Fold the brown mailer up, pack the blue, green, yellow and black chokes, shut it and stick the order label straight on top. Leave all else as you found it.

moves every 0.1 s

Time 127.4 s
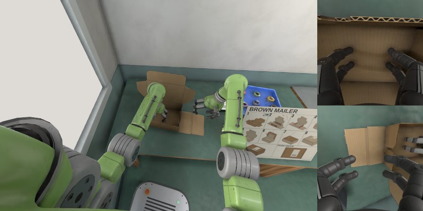C553 R558658352473596505406472521051t518466633i518534633m482533633r482467633e559612275 L495683363501600502402500521071t519544646i518457646m482456647r482545647e466623291

R514553499498501488500i500497497m500497497r500503497 Lr500491501
R514554498498501488500t500501499
R514554498498500488500t500502499
R511545499498500491500t500502501i500497499m500498499r500502499 Li500487501
R505532500499500495500t500505501i500490497m500490497r500510497 Li500486501
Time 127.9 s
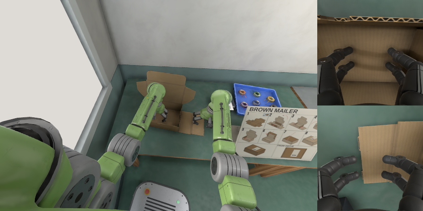C553 R565684351490600501403490522046t518468632i518530630m482530630r482470631e557623275 L495683363501600502402501521072t519544646i518456646m482456647r482544647e466623291

R501520500t500500501i500498499m500498499r500502499e498512498 Le499505497
R499512501t500500498i500503501m500502501r500498501
R497507502
R494504502 Lr500492501
R492503502r500498500
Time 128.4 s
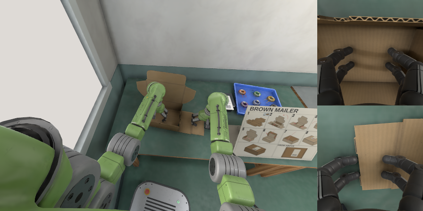C553 R564687351492600502403491522046t518469630i518531631m482530631r482470630e556625275 L495683363501600502402501521072t519544646i518456646m482456647r482544646e466621291

R491503502m500501500 Li500486501
R493502502
R495501501
R496499501
R496495501t500504499r500503500 Li500485501
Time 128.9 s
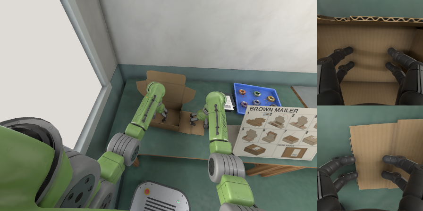C553 R562686351492600502403492522050t518465632i518531631m482531631r482466631e555625275 L495683363501600501402501521071t519544646i518456646m482456647r482544646e466621291

R496490501t500505499r500504500
R495486502t500506498
R493483502501500503500t500507498r500505500
R490480503502500507500t500505499i500498499m500498499 Li500484501
R490484503501501507500t500506499i500495498m500495498r500507498
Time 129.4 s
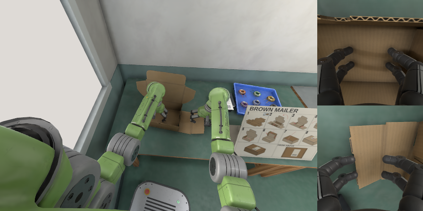C553 R560677352487599504403486522049t518465632i518530630m482530630r482466632e555623274 L495683363501600501402501521071t519544646i518457646m482456647r482544646e466621291

R493493503t500507499i500494498m500494498r500509498
R495500502r500508498
hold
Rt500505499 Li500483501
Ri500501501m500501501r500505499
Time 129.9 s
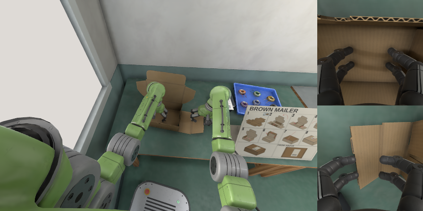C553 R559676352486599503404485522043t518466631i518525629m482525629r482467631e555622275 L495683363501600502402501521071t519544646i518457646m482456647r482544646e466621291

R494500502500500502500t500504500i500502501m500502501r500504499
R488492503501500506500t500503500i500503501m500503501r500503500
R486487503502500509500
R502495500i500502501r500503500 Li500482500
R520509496t500503500m500502501r500502500
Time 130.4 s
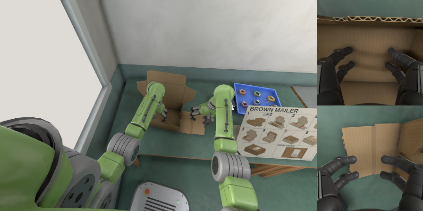C553 R559673352478597505405478522044t518468631i518528630m482528630r482469631e557620275 L495683363502600501402501521073t519544646i518455647m482456647r482543646e466621291

R525521495t500501499i500503501m500503501 Lr500493502
R517527497500500500500 Lr500495502
R508522499 Li500485500
R502510501 Lr500496502
Li500486500r500497502
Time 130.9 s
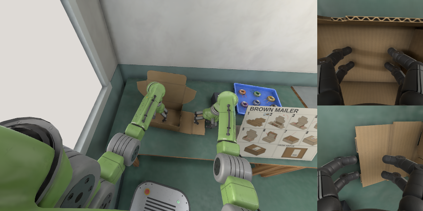C553 R565682351478597505405477522046t518469631i518531631m482530631r482469631e559624274 L495683363501600502402501521074t519544646i518454646m482456647r482542646e466621291

hold
L500501501500500500500r500498502
Li500487501
Li500499500r500499501
Li500511500r500501500
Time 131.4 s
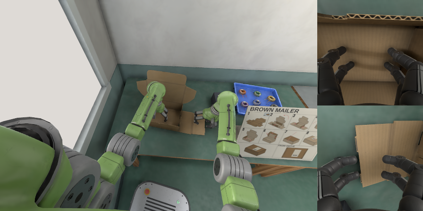C554 R564682350478597505405477522046t518469631i518531631m482531631r482469631e559624272 L495682363500600502402500521085t519544646i518443647m482456647r482541648e466621289

Li500513499r500502500
Li500510499
R498505498 L499505497498500500500i500507500r500502500
R496511497 L499510495i500503500r500503500
R489511499500500501500 L499511495497500500500r500503500
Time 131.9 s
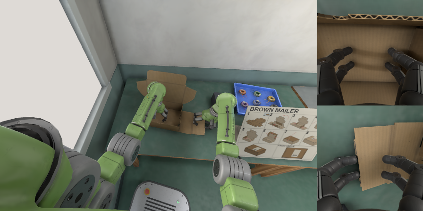C553 R563684349478597505405477522046t518469631i518531631m482531631r482469631e558625272 L495683363501600502402500521073t519544646i518455646m482456646r482543646e466621290

R481504503501500503500 L498511495r500503500
R480493504502500505500t500501500r500501499 Li500500501r500502501
R483482504502500506500t500504500r500504499
R485475504501500506500r500506499 Li500494501m500494501r500495501
R485473504501500506500t500507499r500507499 Li500491501m500493501r500492501
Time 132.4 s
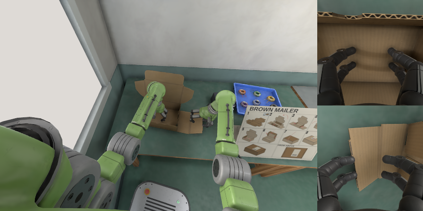C553 R556676351471595507407470521050t518465631i518531631m482531631r482465631e557623272 L494683363500600501402500521065t519544646i518463646m482460646r482552646e466621291

R481474504501500505500t500508499r500508499 Li500489502r500490501
R477475505t500507499r500508498 Li500488502m500492501r500489501
R474476506500499502500t500505500 Li500487502m500491501r500488501
R472476507 Li500487501r500487501
R469478508r500502500 Li500486501m500493501r500487501
